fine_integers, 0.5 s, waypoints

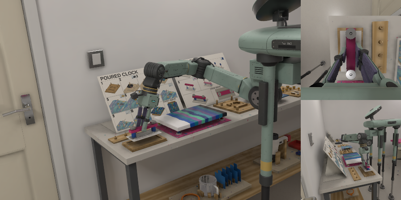R 455 506 78, 1 34 -94, 100 -1 0, 23. Base. Camera -660 1100 539, 83 -48 -26, -52 -85 -9
45518,50634,7769,-20450,-20281,-3615,2272,0,0,0

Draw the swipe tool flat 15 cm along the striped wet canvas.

46766,46582,13027,-23116,-17973,-3375,0,2,-4,0
